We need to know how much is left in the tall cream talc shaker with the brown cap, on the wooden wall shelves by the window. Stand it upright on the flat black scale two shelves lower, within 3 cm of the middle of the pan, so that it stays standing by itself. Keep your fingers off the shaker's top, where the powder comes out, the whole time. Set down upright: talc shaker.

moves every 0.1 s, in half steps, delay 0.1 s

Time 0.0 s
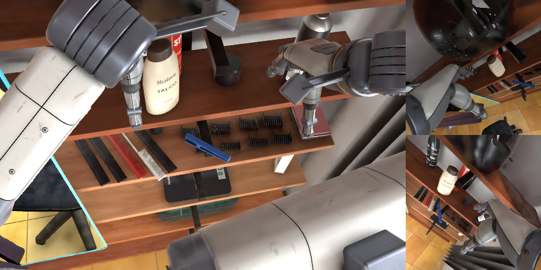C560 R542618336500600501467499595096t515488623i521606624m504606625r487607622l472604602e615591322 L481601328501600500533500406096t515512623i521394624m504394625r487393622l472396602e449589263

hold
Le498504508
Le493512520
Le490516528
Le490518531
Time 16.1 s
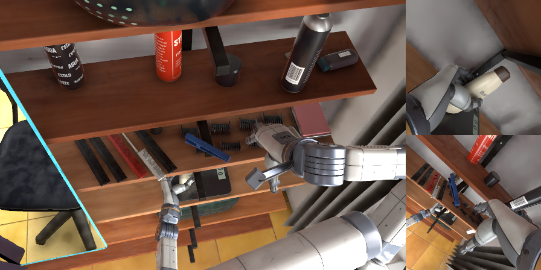C560 R542675336500600501467499595096t515488623i521606624m504606625r487607622l472604602e615649322 L505787386569501573573503431040t515483624i520428625m504427625r487428621l472430609e494759277

L504504516e495492524
Le497498506
L500500500
hold
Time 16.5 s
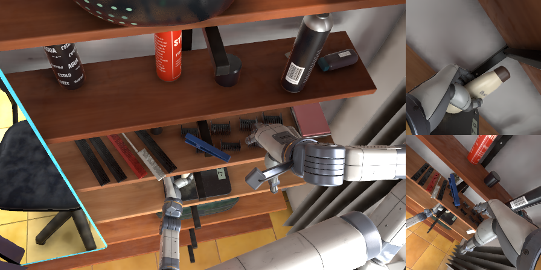C560 R542675336500600501467499595096t515488623i521606624m504606625r487607622l472604602e615649322 L505788389568501573573503432040t515483624i520428625m504427625r487428621l472430609e494758280

hold
L500502500
L500506500
L500510500
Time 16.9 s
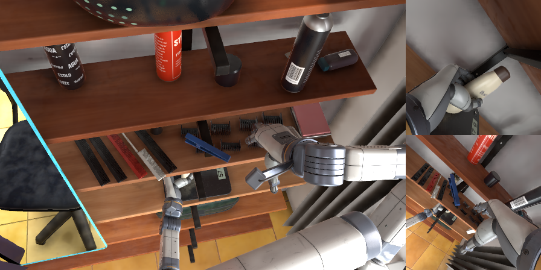C560 R542675336500600501467499595096t515488623i521606624m504606625r487607622l472604602e615649322 L505788389568501573573503432040t515483624i520428625m504427625r487428621l472430609e494757281

L500500500
Lt498479496i500510498l500502500
hold
hold
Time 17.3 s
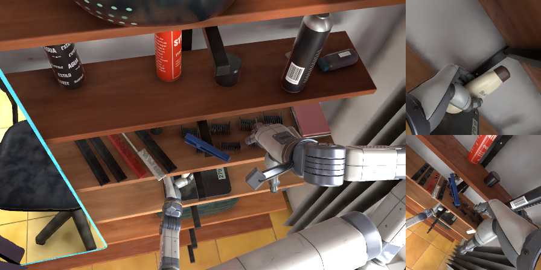C560 R542675336500600501467499595096t515488623i521606624m504606625r487607622l472604602e615649322 L505788389568501573573503432040t516483624i520428625m505427625r487428621l472430609e494757281

hold
hold
Lt499483497i500508498m500506498r500502500l501501500
Lt499493499i500503499m500502499r500501500
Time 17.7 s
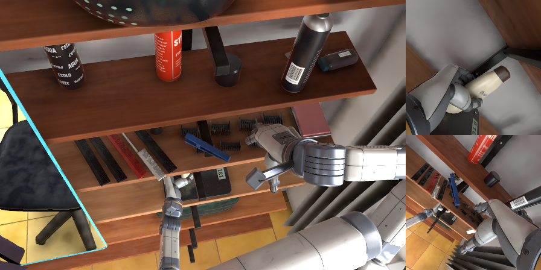C560 R542675336500600501467499595096t515488623i521606624m504606625r487607622l472604602e615649322 L505788389568501573573503432041t515483624i521428625m505427625r487428621l472431609e494757281

Lt500501500i500499500m500499500r500499500l500499500
Lt500503500i500497500m500497500r500497500l499497500
Lt500504500i500495500m500495500r500495500l500495500
Lt500510500i500487500m500487500r500488500l500484500
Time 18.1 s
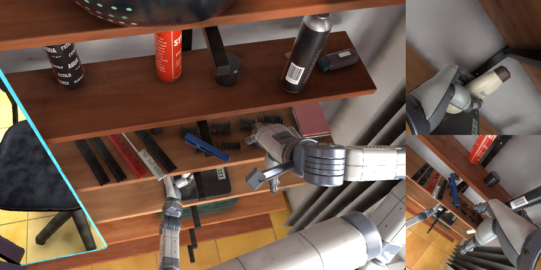C560 R542675336500600501467499595096t515488623i521606624m504606625r487607622l472604602e615649322 L505788389568501573573503432045t516486625i521426625m504426625r487427622l472429610e494757281

Lt500507500i500489500m500490500r500489500l501486500
Lt500504500i500493500
Lt500499500i500499500l500496499
hold
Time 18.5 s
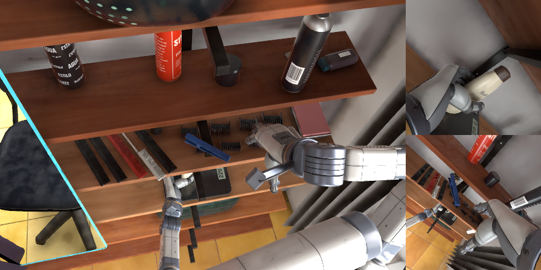C560 R542675336500600501467499595096t515488623i521606624m504606625r487607622l472604602e615649322 L505788389568501573573503432064t515493625i521414625m504415625r487415622l473414610e494757281

L499500498t500504500i500496500m500495500r500495500l500497499
L492500490t500509500i500491500m500491500r500491500l500494498
L483500482
L475498475e475510468
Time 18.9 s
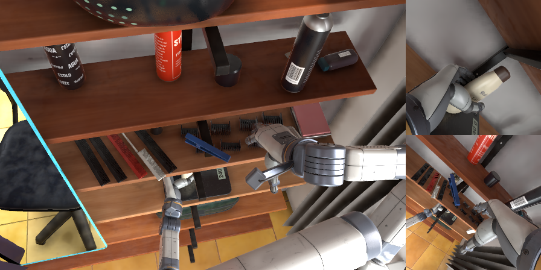C560 R542675336500600501467499595096t515488623i521606624m504606625r487607622l472604602e615649322 L504788387568501573573503432074t515498625i521408626m504408625r487408622l472409608e493758278

L472498470e472510463
L462500460e469512453
L453500448e466510443
L451498445e463506442
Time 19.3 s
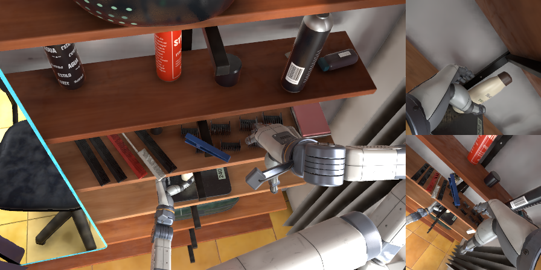C560 R542675336500600501467499595096t515488623i521606624m504606625r487607622l472604602e615649322 L497788380568501573573503432080t515501625i521406625m504406625r487405622l472407607e486761268

L453498448500498500500e466502448
L464500460
L473500472
L486500487
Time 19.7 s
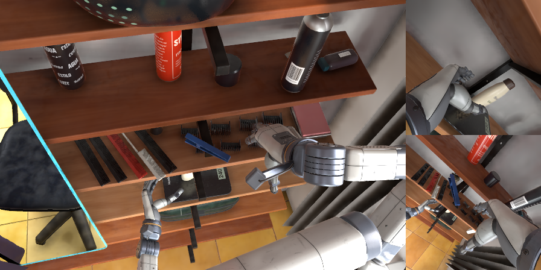C560 R542675336500600501467499595096t515488623i521606624m504606625r487607622l472604602e615649322 L489788370567502574574503433080t515501625i521406625m504406625r487405622l472407607e481761259

L495500496
hold
hold
hold
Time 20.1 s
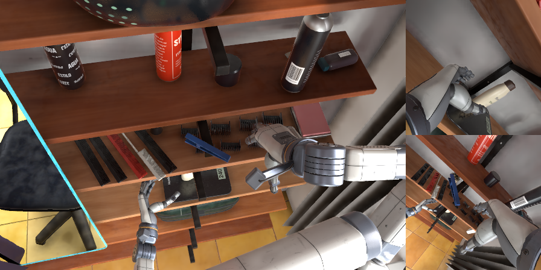C560 R542675336500600501467499595096t515488623i521606624m504606625r487607622l472604602e615649322 L487788368567502574574503433080t515501625i521406625m504406625r487405622l472407607e479761258

hold
hold
hold
hold
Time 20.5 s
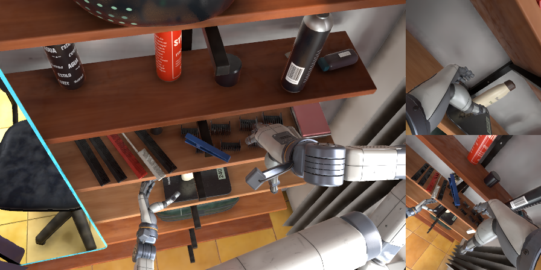C560 R542675336500600501467499595096t515488623i521606624m504606625r487607622l472604602e615649322 L487788368567502574574503433080t515501625i521406625m504406625r487405622l472407607e480761258

hold
hold
hold
hold
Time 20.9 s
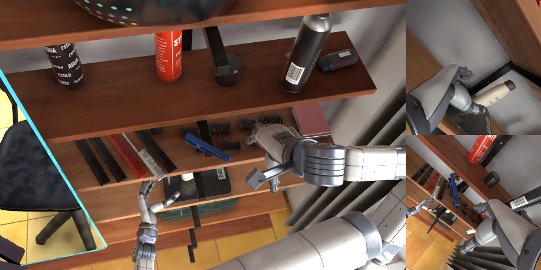C560 R542675336500600501467499595096t515488623i521606624m504606625r487607622l472604602e615649322 L487788368567502574574503433080t515501625i521406625m504406625r487405622l472407607e480761258

done
